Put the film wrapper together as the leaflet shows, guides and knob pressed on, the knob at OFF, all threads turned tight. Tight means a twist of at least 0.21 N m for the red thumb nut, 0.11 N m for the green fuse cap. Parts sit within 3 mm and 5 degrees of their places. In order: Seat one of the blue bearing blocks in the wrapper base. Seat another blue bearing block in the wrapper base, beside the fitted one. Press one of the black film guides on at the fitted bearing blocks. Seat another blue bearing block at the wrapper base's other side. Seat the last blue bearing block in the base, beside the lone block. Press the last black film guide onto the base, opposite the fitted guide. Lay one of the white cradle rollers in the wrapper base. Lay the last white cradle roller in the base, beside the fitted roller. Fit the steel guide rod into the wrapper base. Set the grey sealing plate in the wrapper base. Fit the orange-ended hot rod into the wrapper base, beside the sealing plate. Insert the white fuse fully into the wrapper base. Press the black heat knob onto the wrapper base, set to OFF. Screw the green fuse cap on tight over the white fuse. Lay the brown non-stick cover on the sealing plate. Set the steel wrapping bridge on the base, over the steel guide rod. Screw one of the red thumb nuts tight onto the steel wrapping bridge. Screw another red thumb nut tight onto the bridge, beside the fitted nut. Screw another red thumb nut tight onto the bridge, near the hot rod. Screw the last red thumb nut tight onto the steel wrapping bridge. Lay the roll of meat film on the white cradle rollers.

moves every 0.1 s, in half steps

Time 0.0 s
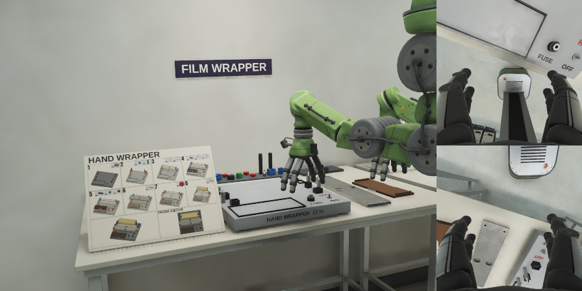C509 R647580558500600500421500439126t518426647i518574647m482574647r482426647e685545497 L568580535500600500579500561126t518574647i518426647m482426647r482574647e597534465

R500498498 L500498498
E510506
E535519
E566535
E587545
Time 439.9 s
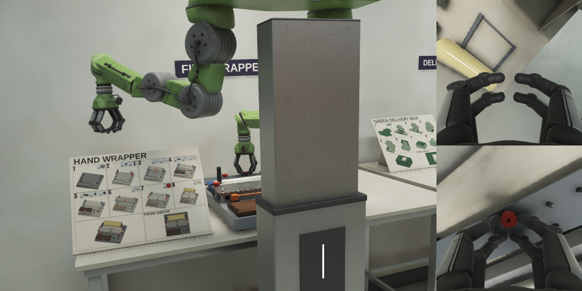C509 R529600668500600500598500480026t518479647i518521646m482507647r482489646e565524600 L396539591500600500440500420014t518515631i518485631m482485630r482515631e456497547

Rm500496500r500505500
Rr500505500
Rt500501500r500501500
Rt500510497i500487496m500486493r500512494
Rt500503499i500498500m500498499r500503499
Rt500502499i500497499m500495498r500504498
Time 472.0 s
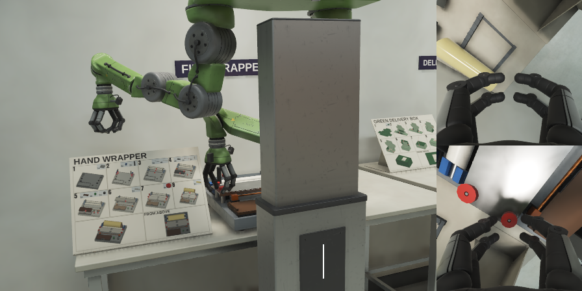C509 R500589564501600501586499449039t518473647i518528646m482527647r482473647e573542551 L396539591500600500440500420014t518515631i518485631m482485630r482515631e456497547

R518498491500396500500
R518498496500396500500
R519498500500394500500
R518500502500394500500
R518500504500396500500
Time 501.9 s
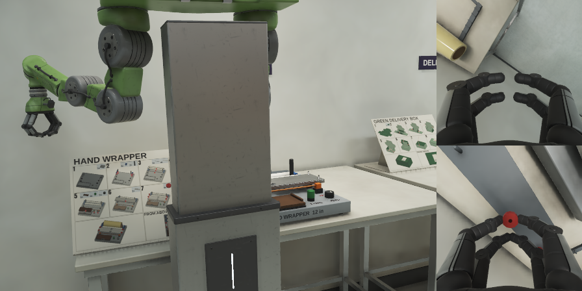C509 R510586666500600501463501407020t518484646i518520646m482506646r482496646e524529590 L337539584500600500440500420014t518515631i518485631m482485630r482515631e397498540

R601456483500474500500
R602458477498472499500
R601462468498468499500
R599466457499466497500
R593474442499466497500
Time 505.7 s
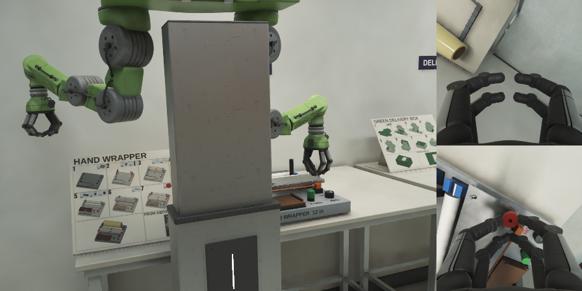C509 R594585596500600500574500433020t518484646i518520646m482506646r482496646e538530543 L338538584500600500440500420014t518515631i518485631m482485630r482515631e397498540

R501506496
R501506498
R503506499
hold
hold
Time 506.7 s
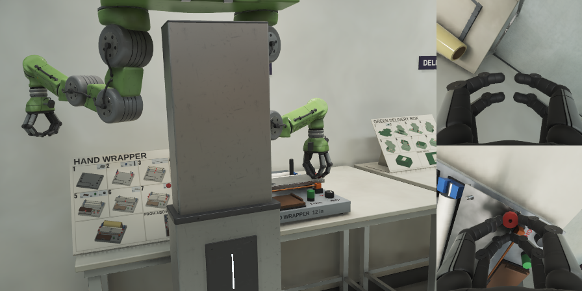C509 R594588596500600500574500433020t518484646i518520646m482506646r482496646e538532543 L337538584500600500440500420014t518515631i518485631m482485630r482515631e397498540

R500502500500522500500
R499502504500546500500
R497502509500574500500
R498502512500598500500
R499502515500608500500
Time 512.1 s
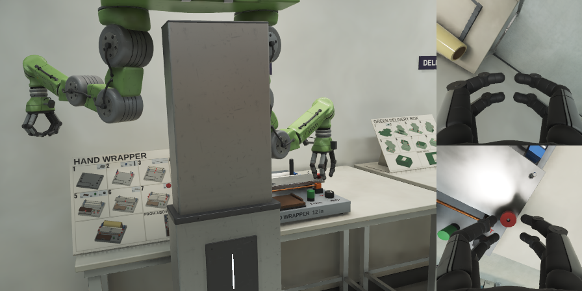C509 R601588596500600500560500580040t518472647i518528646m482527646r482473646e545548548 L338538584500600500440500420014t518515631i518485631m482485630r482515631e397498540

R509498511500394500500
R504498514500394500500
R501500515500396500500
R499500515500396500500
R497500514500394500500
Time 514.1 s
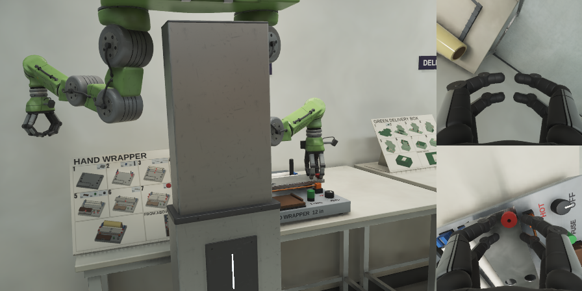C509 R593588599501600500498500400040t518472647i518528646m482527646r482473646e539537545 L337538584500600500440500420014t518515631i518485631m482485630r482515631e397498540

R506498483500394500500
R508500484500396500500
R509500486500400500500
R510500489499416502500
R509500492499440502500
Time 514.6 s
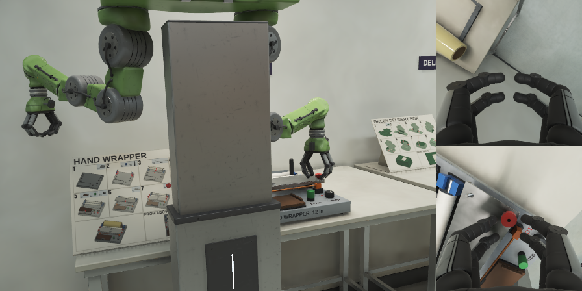C509 R594588595500600501578500437040t518472647i518528646m482527646r482473646e538533543 L337538584500600500440500420014t518515631i518485631m482485630r482515631e397498540

R506500496500466500500
hold
hold
hold
Rt501505500i500495500m500495500r500505500
Rt501511500i500489500m500489500r500511500
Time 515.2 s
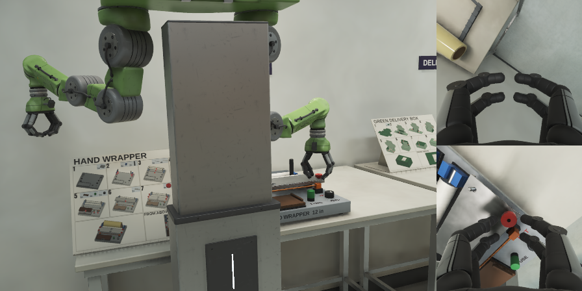C509 R595588595500600500586500449038t518473647i518527646m482527646r482474646e539532543 L337538584500600500440500420014t518515631i518485631m482485630r482515631e397498540

Rt500512500i500488500m500489500r500511500
Ri500492500
Rt500506498i500492497m500492497r500508497
Rt500514494i500480491m500483492r500518492
Rt500521489i500469483m500473485r500527485
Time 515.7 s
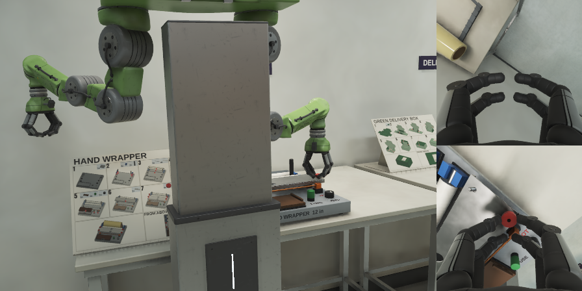C509 R595588595500600500586500449021t519482647i518519646m482508642r482493642e539532543 L337539584500600500440500420014t518515631i518485631m482485630r482515631e397498540

Ri500470484m500478488r500522488
R501498498500512500500t500524489i500467484m500481491r500518491
R497498501500532500500m500482491
R494498504500558500500i500468485
R493498508501584498500
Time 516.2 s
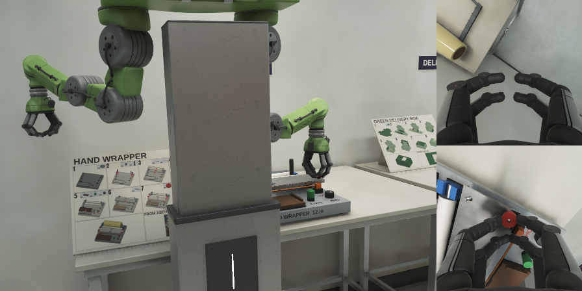C509 R594588596500600500572500431020t518483646i518518646m482505642r482495642e539533543 L337538584500600500440500420014t518515631i518485631m482485630r482515631e397498540

R494500511501600498500
R496498513502604501500
R497498514502606501500
R501500515500606500500
R504500514500604500500
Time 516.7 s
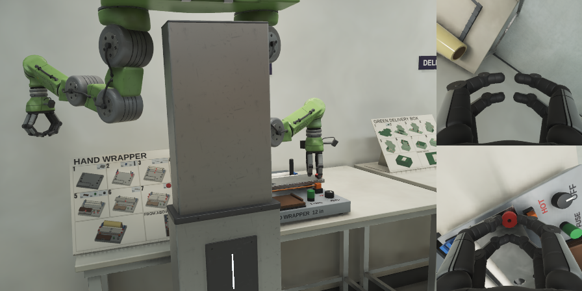C509 R593588600500600500477500403020t518483646i518519646m482505642r482495642e540537545 L338538584500600500440500420014t518515631i518485631m482485630r482515631e397498540

R506500513500604500500
R511498512502606501500t500522490i500467483r500518490
R511500510501606498500
R514500509501606498500
R515498505500604500500
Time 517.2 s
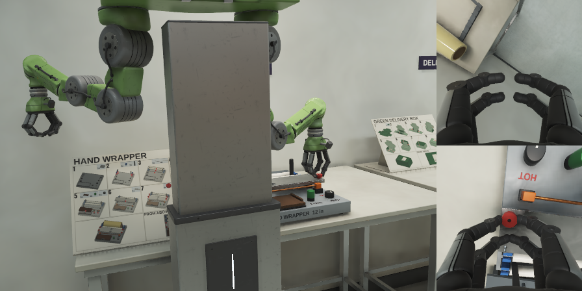C509 R596588603501600499407500464020t518483646i518518646m482505642r482495642e543541548 L337538584500600500440500420014t518515631i518485631m482485630r482515631e397498540

R516498503502604501500
R517500499500606500500
R518500497500606500500
R516500495501604498500
R516498491501604498500
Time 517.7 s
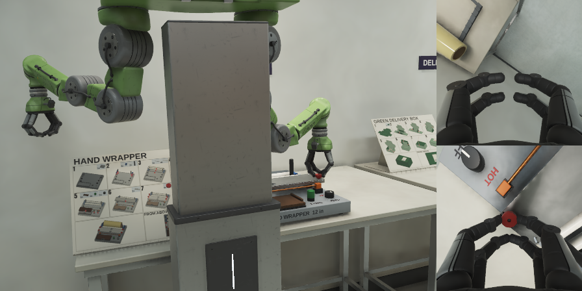C509 R600588602500600499417501556020t518483646i518518646m482505642r482495642e546544551 L337538584500600500440500420014t518515631i518485631m482485630r482515631e397498540

R514500490500606500500
R513500487500606500500
R509500484500604500500
R508500484500604500500
R503500484500606500500
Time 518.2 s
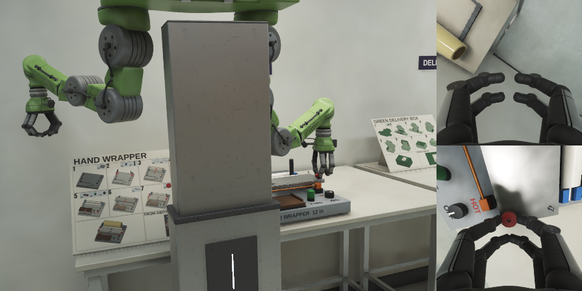C509 R602588599499600500499500600020t518482646i518518646m482505642r482495642e547546551 L337538584500600500440500420014t518515631i518485631m482485630r482515631e397498540

R499500483501606498500
R497500482501606498500
R494500485500604500500
R492500487500604500500
R491500489500606500500
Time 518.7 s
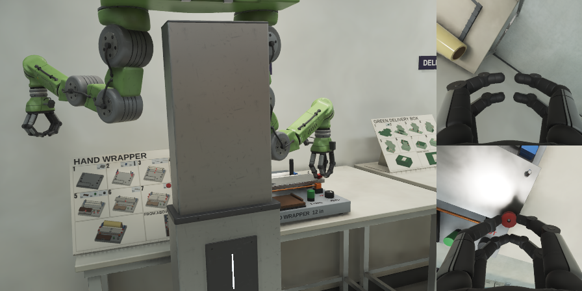C509 R600588596500600500575500566020t518482646i518518646m482505642r482495642e545549548 L337538584500600500440500420014t518515631i518485631m482485630r482515631e397498540

R489500490500606500500
R490500492500594500500t500523489i499468484
R491500497500574500500
R495500496500546500500i499468484
R499500497500520500500i499468484
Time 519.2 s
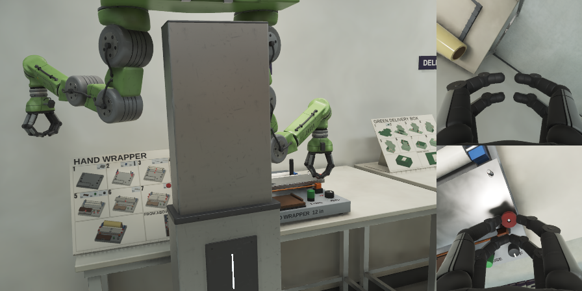C509 R597588594500600500600500496020t518482646i518518646m482505642r482495642e543551547 L337538584500600500440500420014t518515631i518485631m482485630r482515631e397498540

Ri499468484
Ri499468484
Ri498468484
Rt500512495i499483493m500491495r500510495
Rt500499500i500499500m500499500r500501500
Ri500501500m500501500r500499500
Rt500499500i500502500m500501500r500498500
Rt500499500i500502500m500502500r500498500
Rt500498500i500502500m500502500r500498500
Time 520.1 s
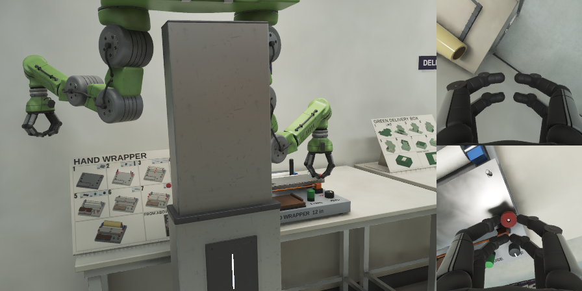C509 R597588594500600500600500495025t518479647i518520646m482508642r482492643e543551547 L337538584500600500440500420014t518515631i518485631m482485630r482515631e397498540

Rt500492500i500508500m500513502r500486502
Rt500491500i500507500m500516503r500484503
Rt500495500m500515503r500484503
Ri500502500m500510502
Rr500495501
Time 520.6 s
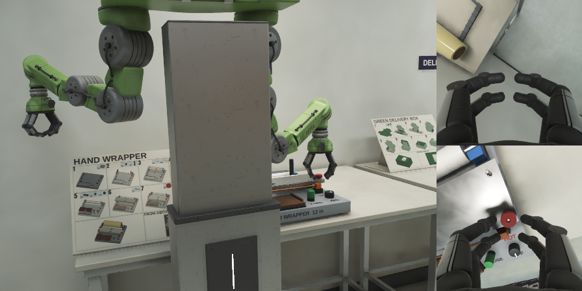C509 R597588594500600500600500495040t518472647i518527647m482524645r482476646e543551547 L338538584500600500440500420014t518515631i518485631m482485630r482515631e397498540

Rm500503501r500497501
R503500499500490500500m500502501
R507500498500468500500
R511500499500442500500
R514498503500416500500
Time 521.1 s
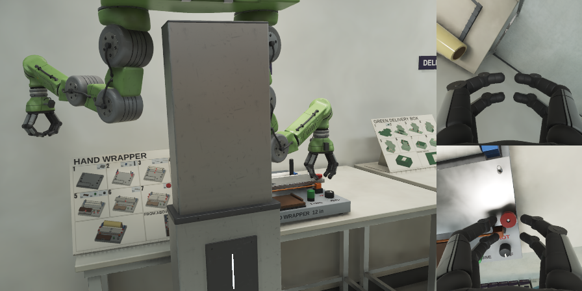C509 R599588595500600500597500526039t518472647i518527647m482527647r482473647e543551547 L337538584500600500440500420014t518515631i518485631m482485630r482515631e397498540

R515498505499400502500
R515500507499396502500
R512500508500396500500
R509500511502394501500
R506498513500394500500
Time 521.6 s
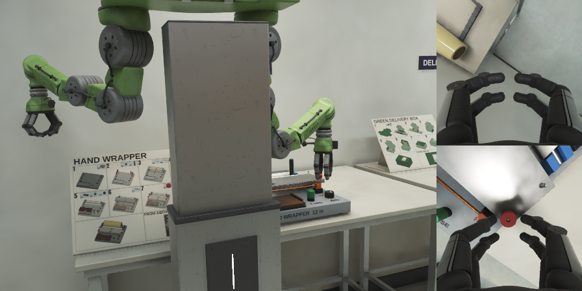C509 R601588597499600500543501590039t518472647i518527647m482527647r482473647e546548549 L338538584500600500440500420014t518515631i518485631m482485630r482515631e397498540

R504498514500396500500
R501500515500396500500
R497500514500396500500
R494498513500394500500
R492498510500394500500
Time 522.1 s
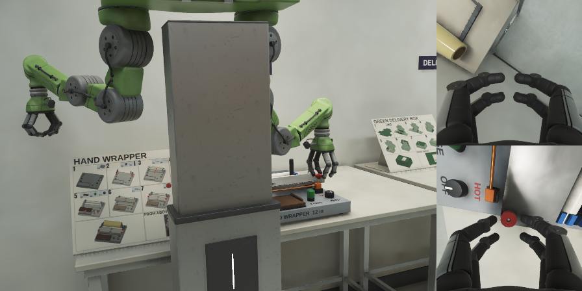C509 R601588602500600499442501581039t518472647i518527647m482527647r482473647e547546551 L338538584500600500440500420014t518515631i518485631m482485630r482515631e397498540

R491498509500396500500
R487500508499396502500
R485500506499396502500
R487500502500396500500
R485498499502394501500
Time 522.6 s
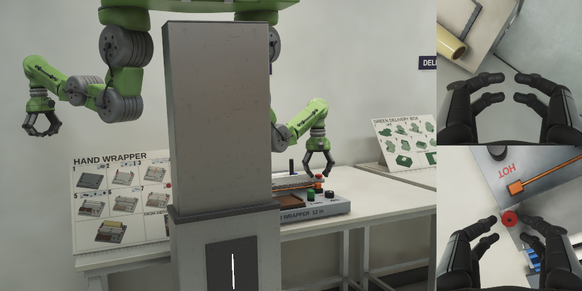C509 R597588603500600499400500499039t518472647i518527647m482527647r482473647e545543550 L338538584500600500440500420014t518515631i518485631m482485630r482515631e397498540

R485498495500394500500
R486500491500396500500
R487500489500396500500
R489500488500396500500
R492500485500396500500
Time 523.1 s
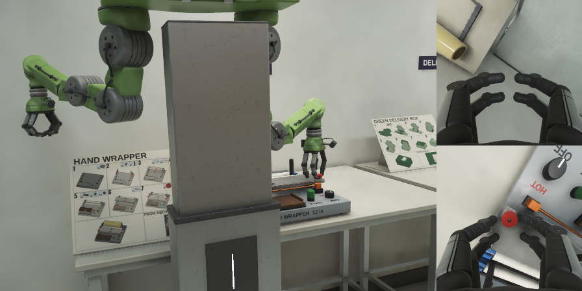C509 R594588602501600500436501423039t518472647i518527647m482527647r482473647e541541547 L337538584500600500440500420014t518515631i518485631m482485630r482515631e397498540

R495500484499396502500
R497498484499394502500
R499498483500394500500
R504500482500396500500
R506500483500396500500
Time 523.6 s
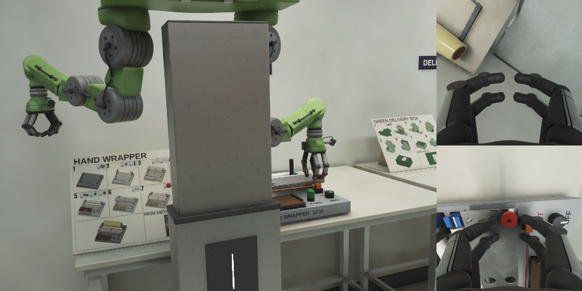C509 R593588598500600500527500404039t518472647i518527647m482527647r482473647e539537544 L337538584500600500440500420014t518515631i518485631m482485630r482515631e397498540

R509500484500396500500
R511500487500406500500
R509500491500426500500
R506500494500454500500
R503500497500480500500
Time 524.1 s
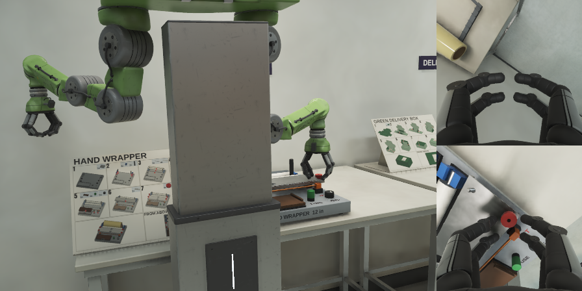C509 R595588595500600501586500449039t518472647i518527647m482527647r482473647e538534543 L337538584500600500440500420014t518515631i518485631m482485630r482515631e397498540

hold
hold
Rt501503500i500497500m500497500r500503500
Rt501509500i500492500m500491500r500508500
Rt500513500i500488500m500488500r500512500
Rt500512500i500488500m500488500r500512500
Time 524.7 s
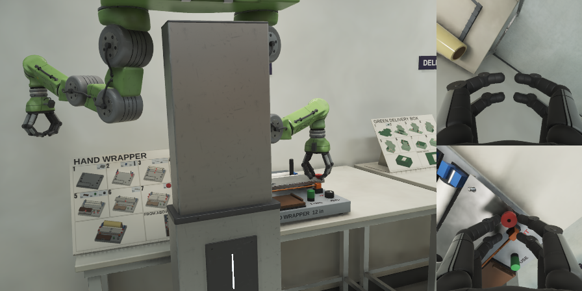C509 R595588595500600501586500449026t519479647i518521647m482521647r482479647e538534543 L337538584500600500440500420014t518515631i518485631m482485630r482515631e397498540

Rt500505498i500493498m500493498r500507498
Rt500512494i500481492m500484493r500515493
Rt500520489i500470484m500476486r500524486
Rt500522489i500469484m500477487r500523487
R501498498500504500500t500524489i500467483m500482490r500519490
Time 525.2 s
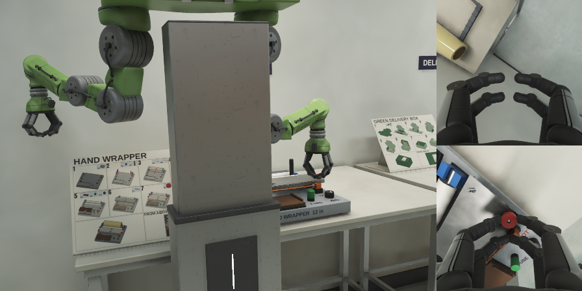C509 R595589595500600501586500449021t519482646i518519646m482505641r482494641e538534543 L338538584500600500440500420014t518515631i518485631m482485630r482515631e397498540

R498498499500522500500i500468484r500518491
R496498501500544500500
R492496504500572500500
R491498508502594501500
R494498511502604501500
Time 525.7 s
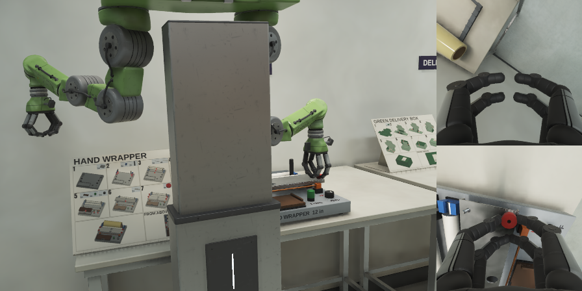C509 R594589597500600501543501410020t519482646i518518646m482505642r482495641e539536544 L338538584500600500440500420014t518515631i518485631m482485630r482515631e397498540

R496498513500606500500
R497498514500606500500
R501498515501604498500
R504498514501604498500
R506498513500606500500
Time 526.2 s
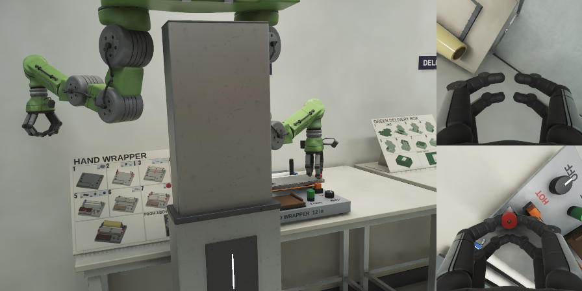C509 R594589601501600500450500413020t519482646i518519646m482505642r482495641e541540546 L338538584500600500440500420014t518515631i518485631m482485630r482515631e397498540

R511498512502606501500
R511498510502604501500
R514498509501604498500
R516498508500606500500
R518498504500606500500
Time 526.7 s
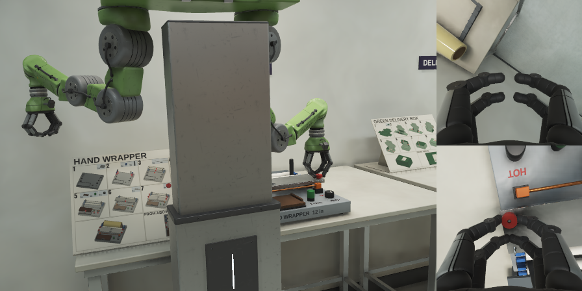C509 R597589603500600499400500492020t519483646i518519646m482505642r482495641e544543550 L337538584500600500440500420014t518515631i518485631m482485630r482515631e397498540

R516498501501604498500
R518498497501604498500
R516498495502604501500
R515498492500604500500
R514498490501606498500
